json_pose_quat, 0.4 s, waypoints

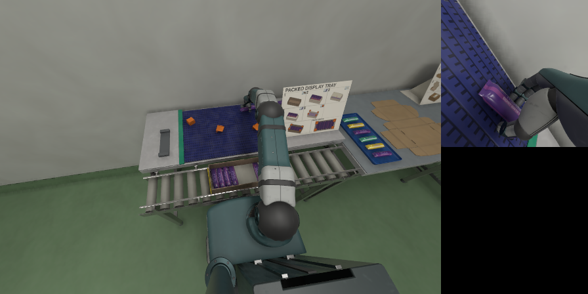R 823 -141 877, 3 -24 -97, 99 12 0, 42, tips 15 18 124, 21 75 126, 4 75 125. Base. Head -7 56. Camera 11 164 1610, 56 -7 -83, -12 -99 0
{"arm": {"position": [0.823, -0.141, 0.877], "rotation": [0.091, 0.658, 0.743, -0.079], "gripper": 0.042, "thumb": [0.015, 0.018, 0.124], "index": [0.021, 0.075, 0.126], "middle": [0.004, 0.075, 0.125]}, "base": [0.000, 0.000, 0.000], "head": [-0.121, 0.976]}

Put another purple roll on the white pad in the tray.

{"arm": {"position": [0.823, -0.137, 0.878], "rotation": [0.120, 0.622, 0.768, -0.097], "gripper": 0.029, "thumb": [0.015, 0.024, 0.124], "index": [0.021, 0.066, 0.126], "middle": [0.004, 0.068, 0.125]}}
